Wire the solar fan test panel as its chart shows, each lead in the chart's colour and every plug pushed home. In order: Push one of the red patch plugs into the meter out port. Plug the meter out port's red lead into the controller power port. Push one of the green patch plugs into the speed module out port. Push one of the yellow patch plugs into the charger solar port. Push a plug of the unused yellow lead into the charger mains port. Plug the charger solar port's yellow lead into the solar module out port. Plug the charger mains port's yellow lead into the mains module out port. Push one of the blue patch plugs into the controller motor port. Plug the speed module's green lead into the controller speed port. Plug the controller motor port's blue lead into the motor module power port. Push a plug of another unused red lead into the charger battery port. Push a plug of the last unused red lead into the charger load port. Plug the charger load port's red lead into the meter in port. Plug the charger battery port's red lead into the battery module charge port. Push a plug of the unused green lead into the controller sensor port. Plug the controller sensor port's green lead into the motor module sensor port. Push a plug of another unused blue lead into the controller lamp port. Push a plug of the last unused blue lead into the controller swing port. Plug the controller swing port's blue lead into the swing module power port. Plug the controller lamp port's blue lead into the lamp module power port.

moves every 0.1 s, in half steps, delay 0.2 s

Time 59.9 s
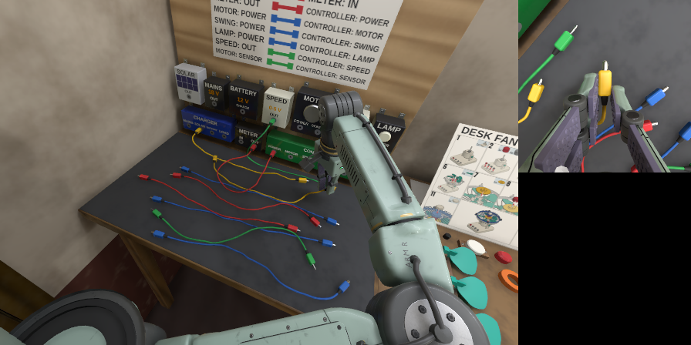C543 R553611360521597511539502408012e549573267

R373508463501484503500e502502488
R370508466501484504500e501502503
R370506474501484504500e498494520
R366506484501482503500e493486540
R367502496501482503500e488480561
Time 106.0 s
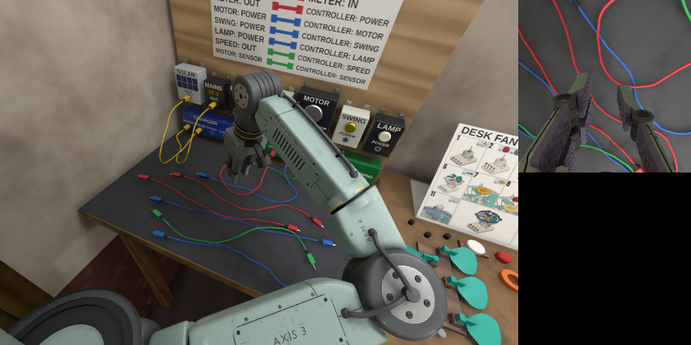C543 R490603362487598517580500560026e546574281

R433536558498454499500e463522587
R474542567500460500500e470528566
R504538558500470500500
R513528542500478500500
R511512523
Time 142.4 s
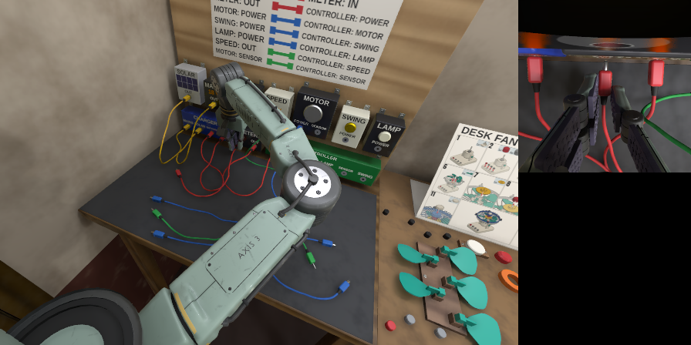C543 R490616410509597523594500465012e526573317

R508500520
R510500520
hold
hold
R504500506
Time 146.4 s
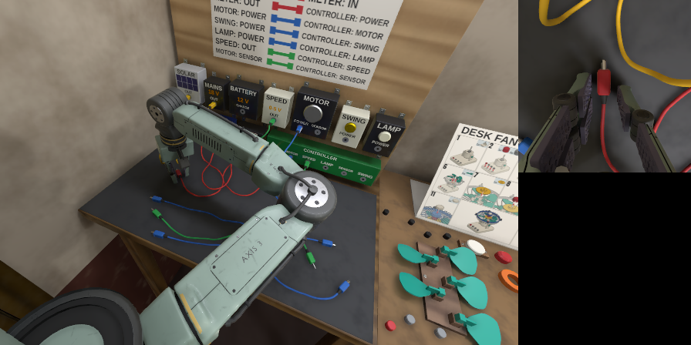C543 R448625380491598517586500551026e526581319

R499502502500500500474
hold
hold
hold
hold
hold
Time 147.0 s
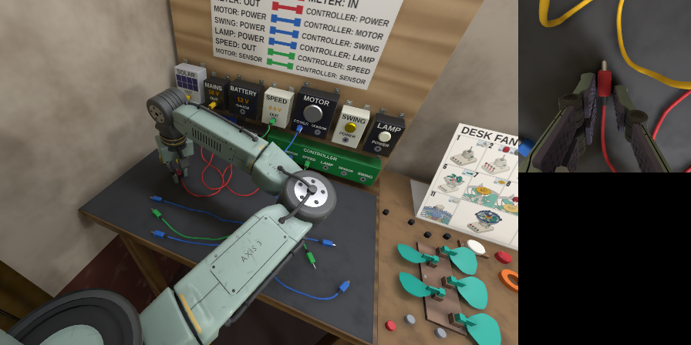C543 R448625380491598516586500551014e526581319

hold
hold
hold
hold
R503482499500502500500
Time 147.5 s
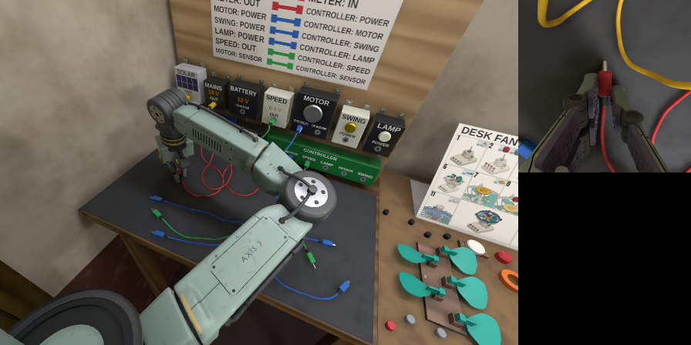C543 R448625380491598516586500551012e526581319

R501458496500504500500
R499434491500510500500
R495420482500518500500e491450495
R483416455500522500500e494440487
R474420426500524500500e496438480
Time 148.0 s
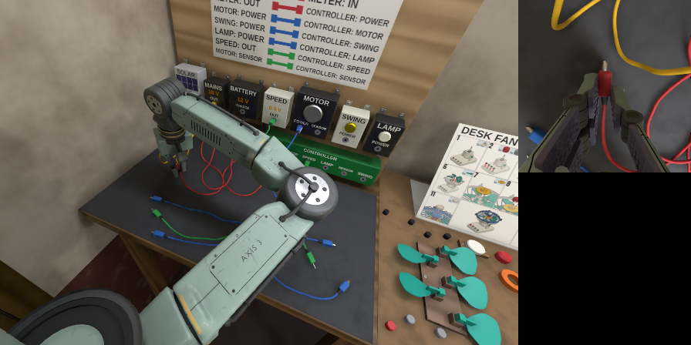C543 R448616379491598517588500547012e525577318

R479426409500528500500
R494428408500528500500
R526418433500526500500
R556408464497528501500e517456447
R579414503497528501500e516466451
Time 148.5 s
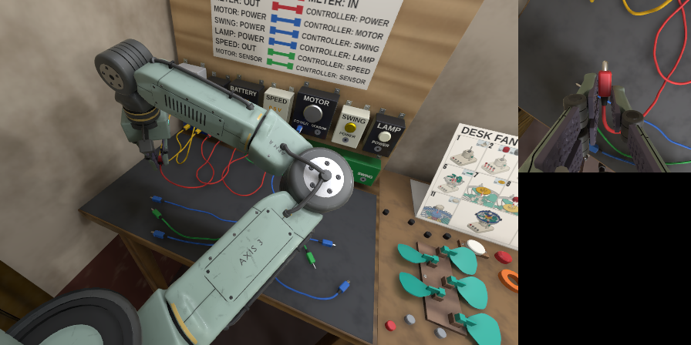C543 R444595360495598520597499525012e525561312

R589432538498528499500e511478466
R587466569500528500500e504492487
R583492593501528498500e497498503
R577512605501528498500e490504518
R571520610503528499500e485508527
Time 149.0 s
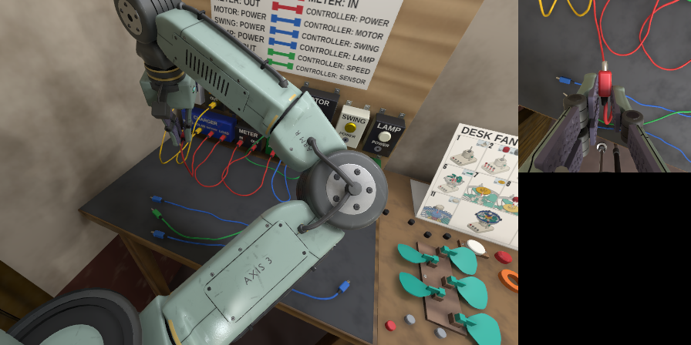C543 R463576363499598520600501500012e529554302

R567524610503528499500e480510536
R561526608503526499500e474510542
R551528601503524499500e469508543
R539530586505520497500
R529528566503516497500
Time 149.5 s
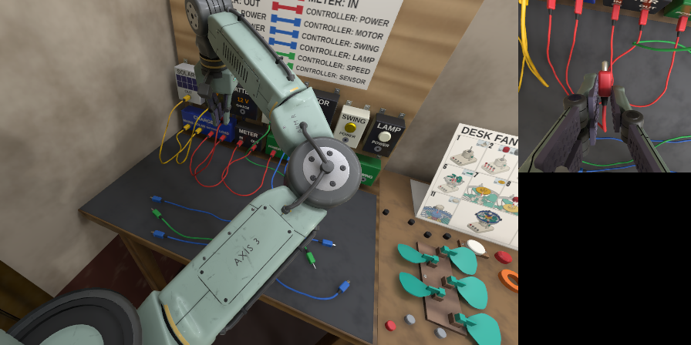C543 R482580392504598518597500474012e523556311

R519524544503512499500
R511514523
R504506508
hold
hold
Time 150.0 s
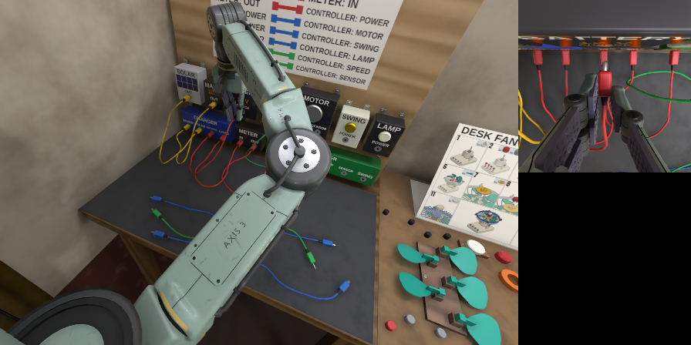C543 R489586407508598519592500462012e518558318

hold
hold
R504502508
R508502515
R507502517500498500500
R505500516
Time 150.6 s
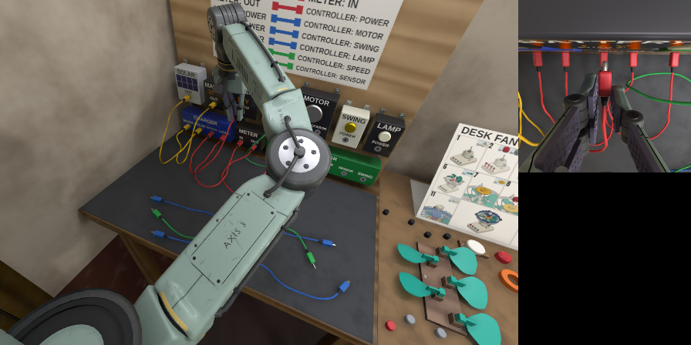C543 R489586408508598519592500462012e518559319

R506500515
R508500515
R509500518
R510500520
R506502515
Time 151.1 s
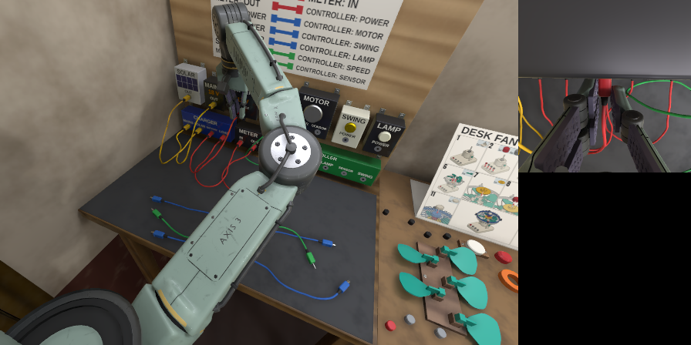C543 R490586411507598518593500463012e515559321

R506502515505502497500
hold
hold
R503502503
R499502496
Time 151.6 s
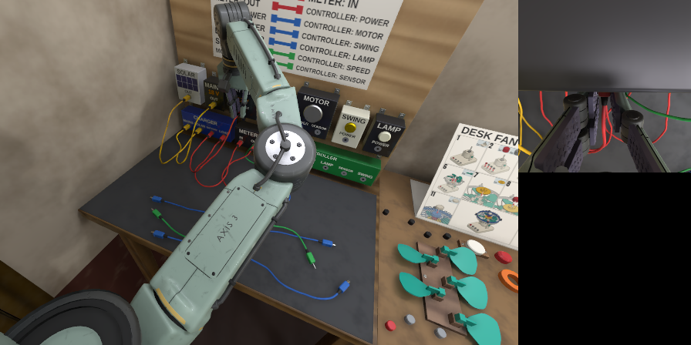C543 R491586413507598517593499463012e513559323

R499502496
R499500496
hold
hold
R501500498500500500514
hold
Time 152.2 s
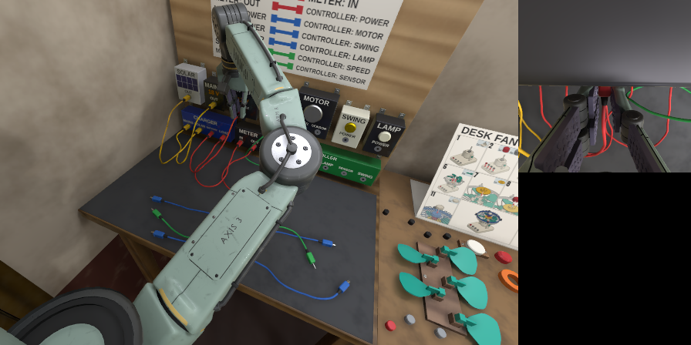C543 R491587412508598520593500463012e515560321

hold
R499496497e496490499
R495482490e497484495
R490468478500498500500e501482490
R477468455500488500500e516484476
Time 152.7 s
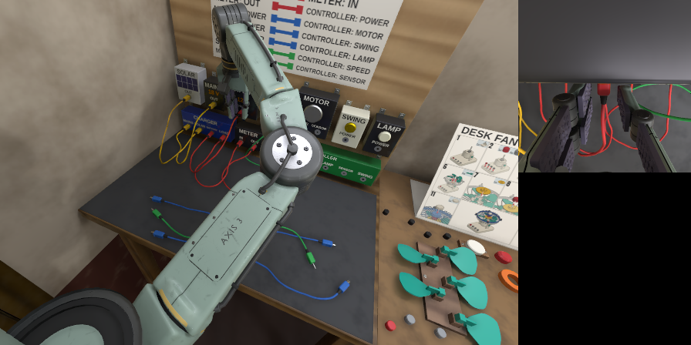C543 R491586412508598520593500463026e515559321

R464476431500474500500e534488461
R454486409500462500500e548500450
R444498393500454500500e550508449
R439516390498450499500e549520453
R435528390497450501500e542528461
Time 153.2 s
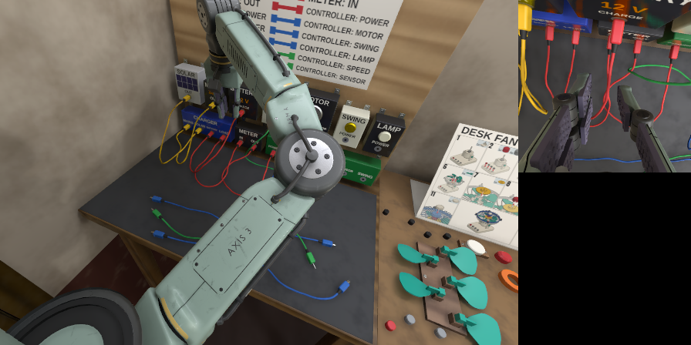C543 R483580397505597522598500479026e522556312

R436542395497450501500e537536470
R438550400497450501500e532542479
R433558402497448501500e527548488
R434562407497450501500e520550496
R437566410497450501500e516552501
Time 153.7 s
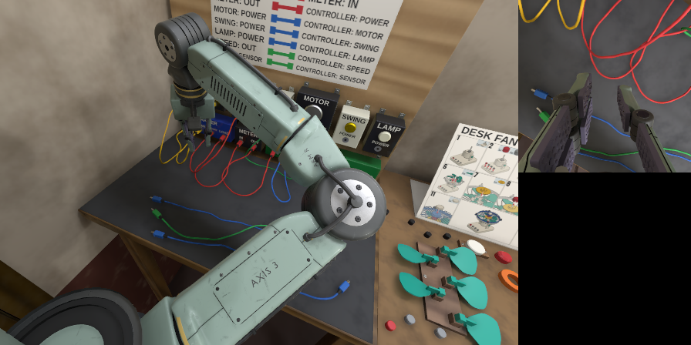C543 R466588368495597522597499525026e534563302

R439568410499450502500e511552506
R447568424499456502500e505550510
R457566439497462501500e502548513
R474556464497470501500e503546509
R487544481499478502500e506540502
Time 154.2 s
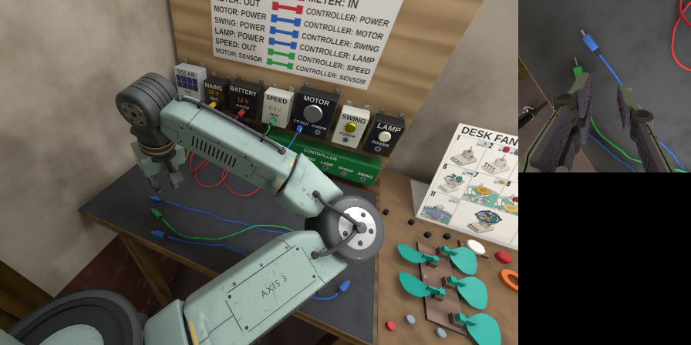C543 R450605345486597519576498564026e538576302

R496526494e505520497
R499510497500496500500e500506500
R500500500
hold
hold
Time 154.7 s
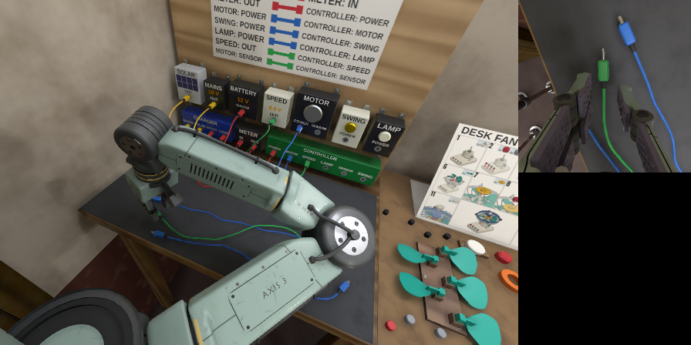C543 R446615340483597516565499576026e538584303

hold
R497522503
R494542506498498499500
R491544508
R494532506
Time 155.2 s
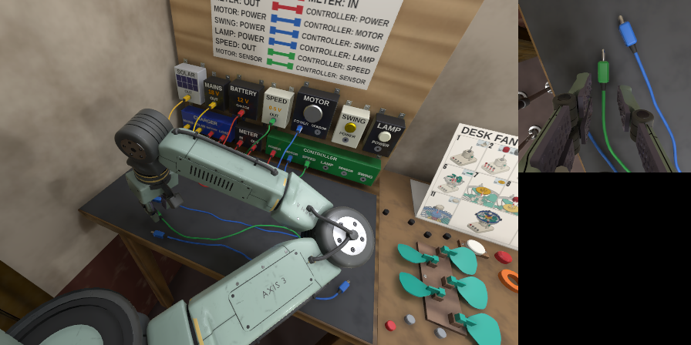C543 R446618340483597515564499576026e538585303

R497520503
R499510502
R500504500
hold
hold
R500502500502500501474
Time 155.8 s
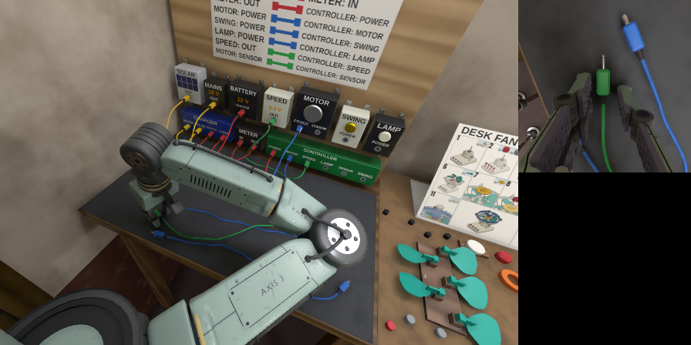C543 R445624341483597515564500577026e538589305

hold
hold
hold
R500502500500500500500
hold
hold
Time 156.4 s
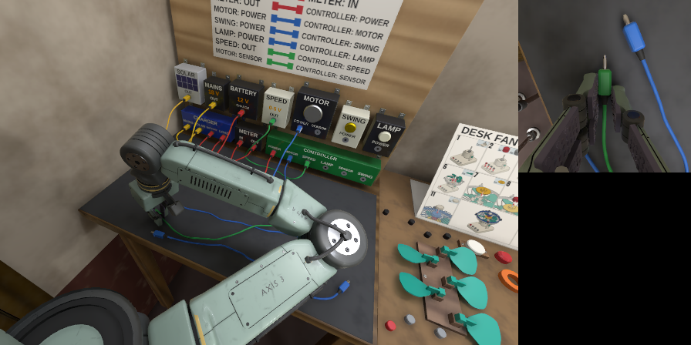C543 R445624341483597515564499577013e538589305

hold
hold
hold
R503482499500502500500
R511462497500506500500
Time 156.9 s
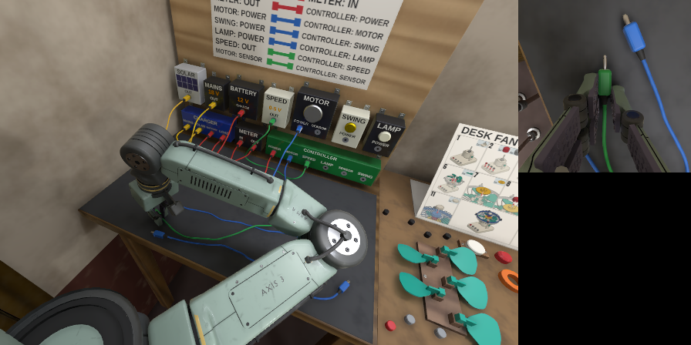C543 R445625341483597515564500577012e538589305

R534448492500514500500e512468470
R559444488500522500500
R588454483500528500500
R610468479500532500500e542502392
R619478476500534500500e542486358
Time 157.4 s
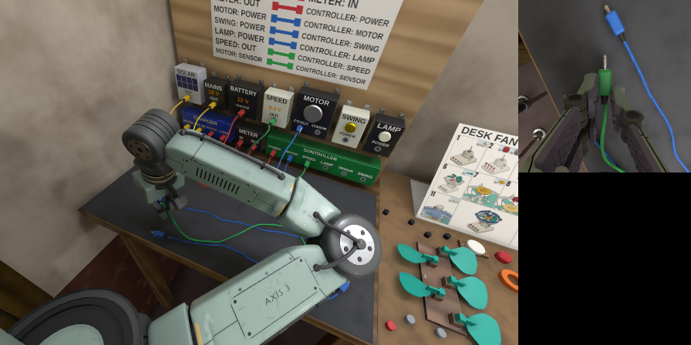C543 R452614339484597517571499570012e541584298

R624484475500534500500e530492358
R628486477498534499500e518488356
R625488478498534499500e504490371
R624488482501534498500e496498389
R628488487501536498500e487482397
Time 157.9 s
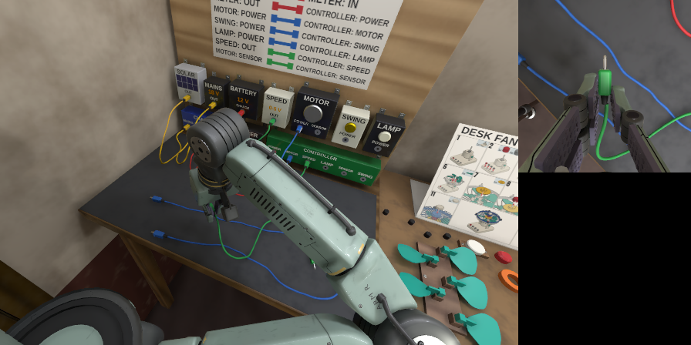C543 R484608333489597521590500544012e550584262

R631492499501536498500e485478417
R628494508501534498500e489490450
R625496518501534498500e495498477
R624498526501534498500e499496497
R625500537501536498500e502492513
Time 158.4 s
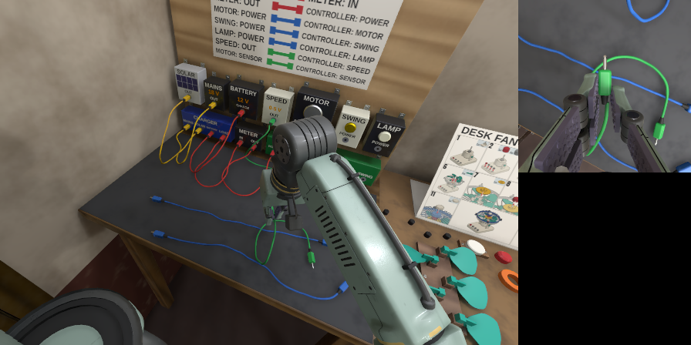C543 R519605331496597524599500513012e548581238

R617504547501536498500e505488531
R612508564501536498500e508488553
R599514577501534498500e509490568
R586522591501532496500e508492585
R568526600503526497500e504498590
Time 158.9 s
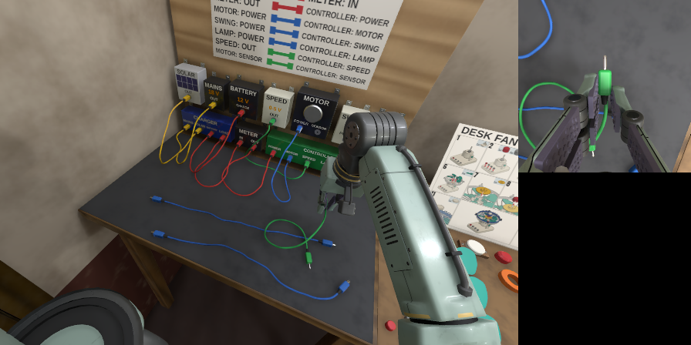C543 R551606342504597523598501481012e549579243

R550528598503516497500e500504589
R539530586e497508579
R526528568e496508564
R514524547
R504514527
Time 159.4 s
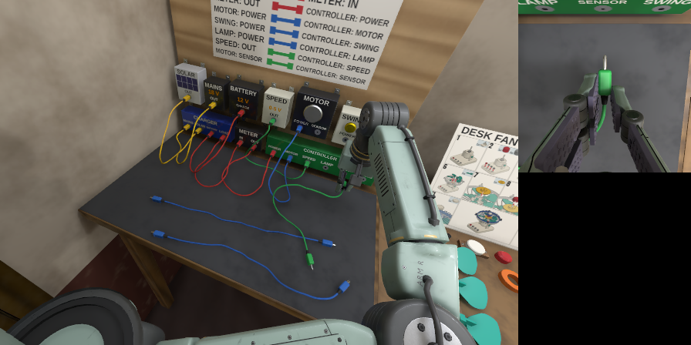C543 R570612365509597522592501462012e549579266

R499506510
hold
hold
R499500502
R499500502
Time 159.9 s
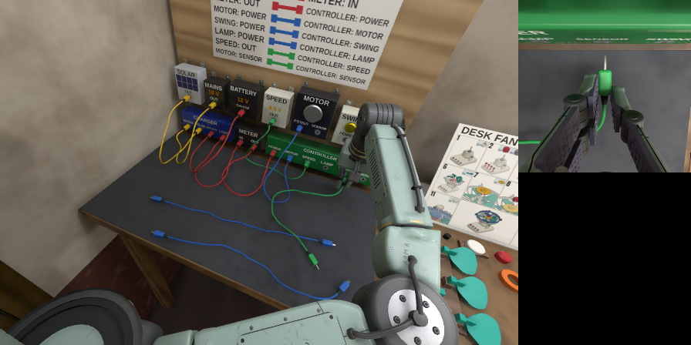C543 R572616371510597523592500462012e549580272

R500500506
R502500513497498501500
R503500516
R505500516
R506500515
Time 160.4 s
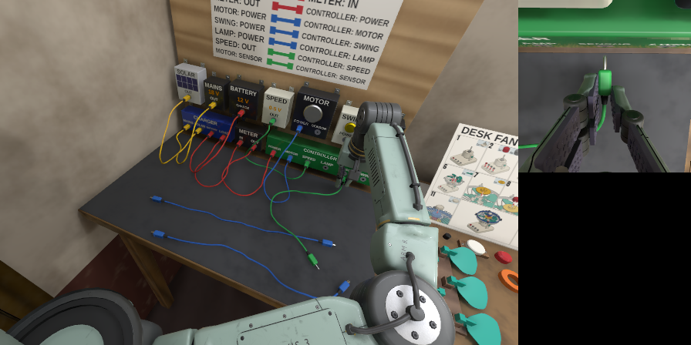C543 R572616373509597522593500463012e549580274

R506500515
R506500515
R506500515
R505500516
R506500519
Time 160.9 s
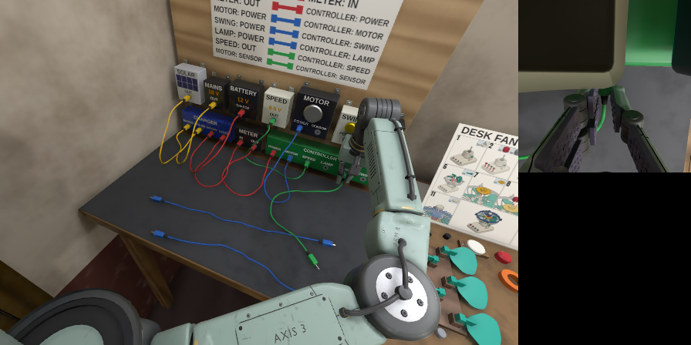C543 R574616377509597521593500463012e548580279

R505500516
R505502516503500499500
hold
hold
R501502504
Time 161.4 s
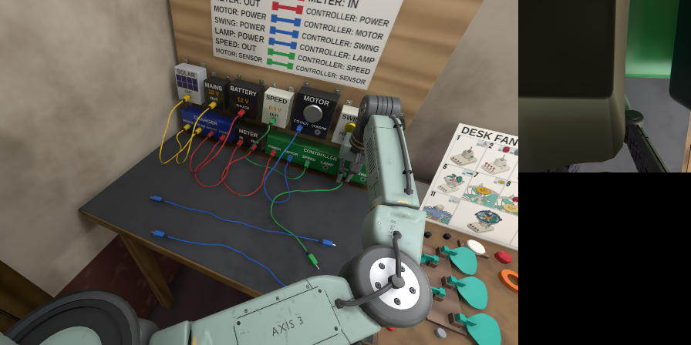C543 R574616378508598520593500463012e547579282

R497502497
R496500494
hold
hold
R496500499499500502514
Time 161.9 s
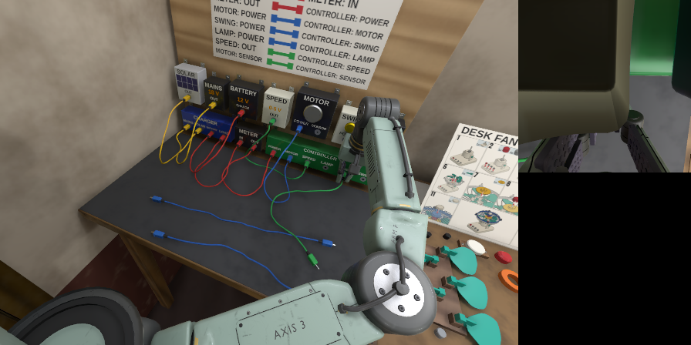C543 R574616378509597522593500463012e547580279

R498500499
R498498499
R499496497
R497484491e499482489
R493470483500502500500e501480485
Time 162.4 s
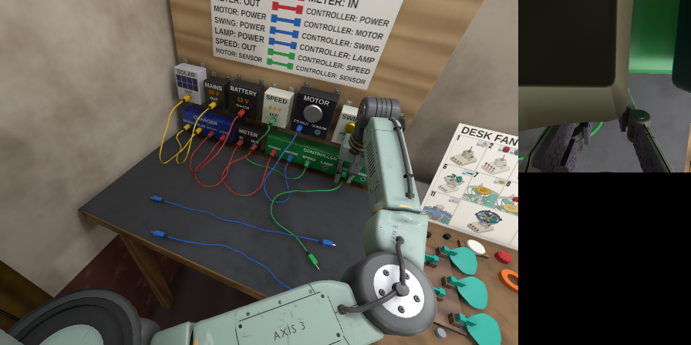C543 R574616377509597522593500463025e547580280

R491466476500518500500e501478479
R487472468500536500500
R478484457500550500500
R471494446500560500500
R468500443500564500500e502482456
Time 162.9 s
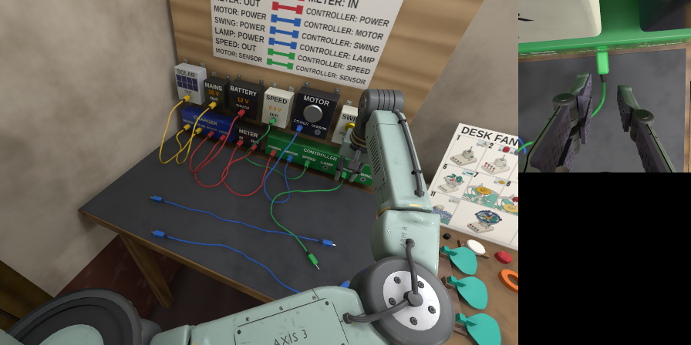C543 R572609372512597521587500450026e548575275

R466500445500564500500e499478464
R464500444498564499500e498480468
R464500444500566500500e497480472
R464500444500566500500e495480475
R464500444500566500500e494480479
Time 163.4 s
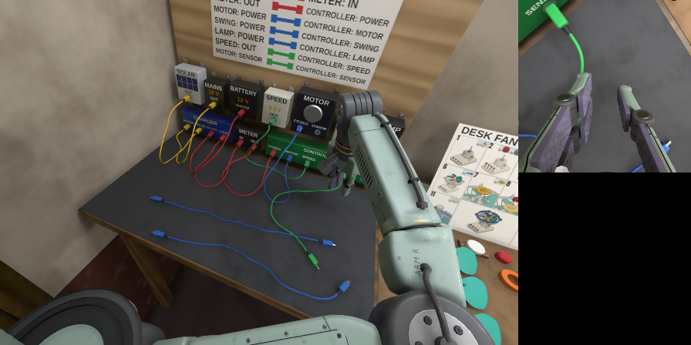C543 R563608357522597511545500411026e548571263

R461500445499566502500e494480481
R463500446497564501500e493480483
R463500446498564499500e493480483
R462500443498566499500e494482481
R461502445499566502500e493482477
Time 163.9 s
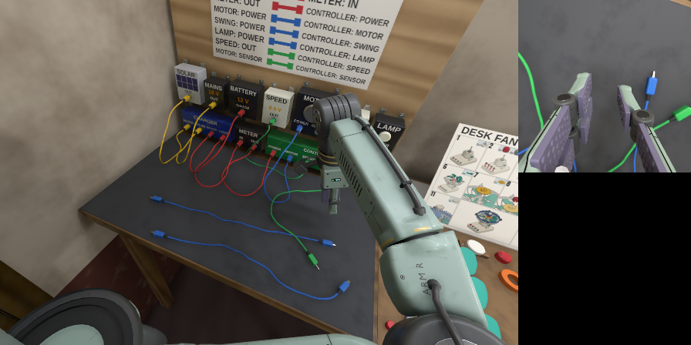C543 R553608342525597496485500401026e547565256

R461506445499566502500
R461510445498568499500
R464514448498564499500
R475522462499556502500
R485528480499544502500
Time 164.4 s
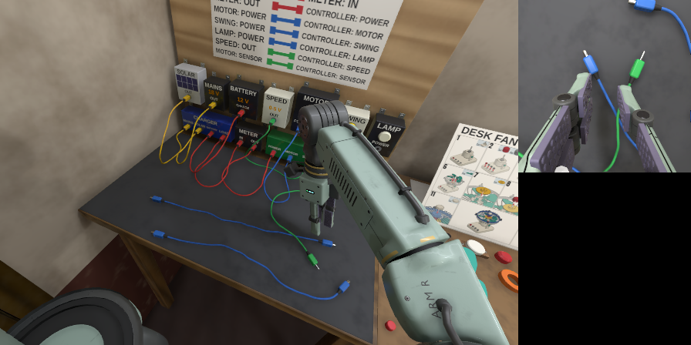C543 R542609327519596482430500428026e545561250

R494520494497526501500e498494499
R498508499e497494501
hold
R500500500
R500504500
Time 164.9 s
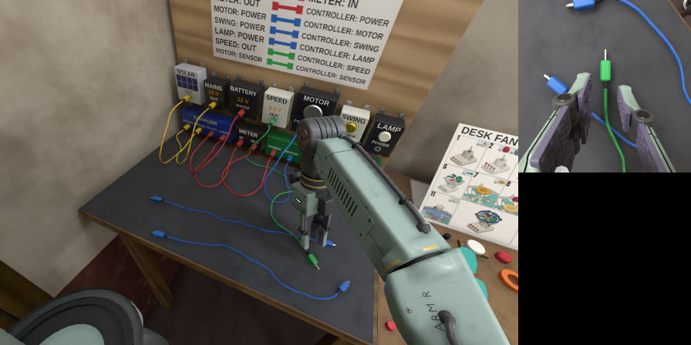C543 R538614321512596475411500455026e544560247

R500520494
R501538490502498501500
R503540490
R504532493
R504520495
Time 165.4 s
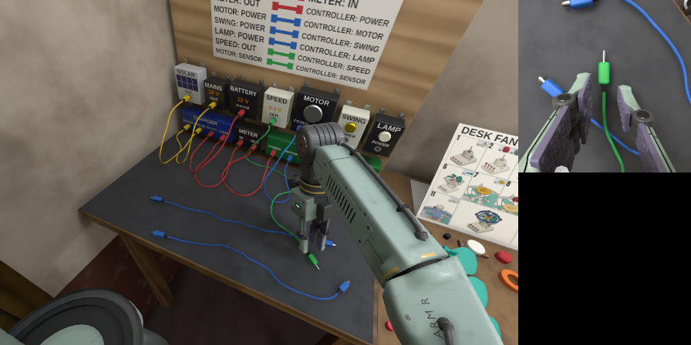C543 R538619320512596476411499454026e545562246

R501512496
hold
R500502500
hold
hold
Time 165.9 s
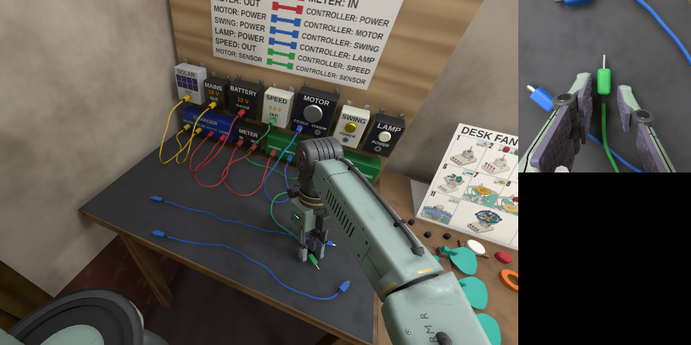C543 R539624319512596476411499454026e545565244

R500500500500500500474
hold
hold
R502500501
hold
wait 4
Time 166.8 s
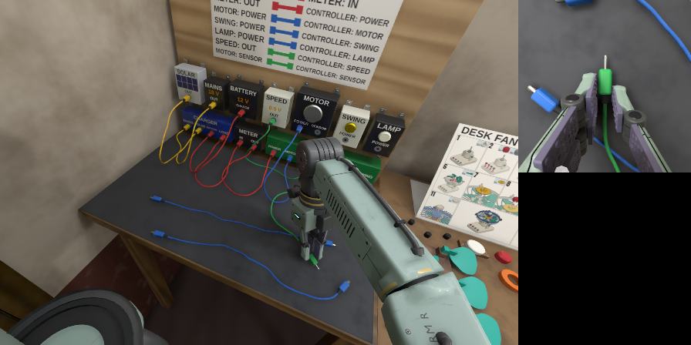C543 R539624319512596476411499454013e546565244

hold
hold
hold
R499482502500496500500
R497462503500490500500
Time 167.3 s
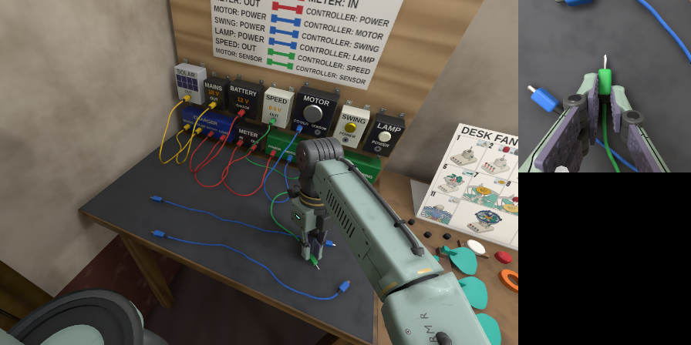C543 R539624319512596476411499454012e546565244

R495440503498474499500
R491422501498456499500e489468496
R482408498500444500500e485464489
R472400497500438500500
R470402509498436499500
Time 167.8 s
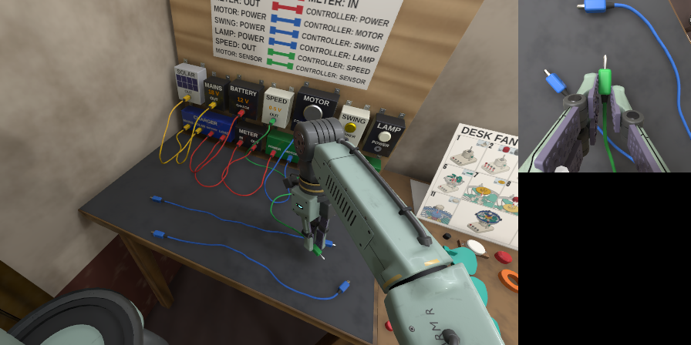C543 R538612320517596479422500437012e544561244

R474406529498434499500
R484416560498434499500e496478549
R495430578500434500500e493472561
R489430572500434500500e491476552
R479428556502434501500e491480541
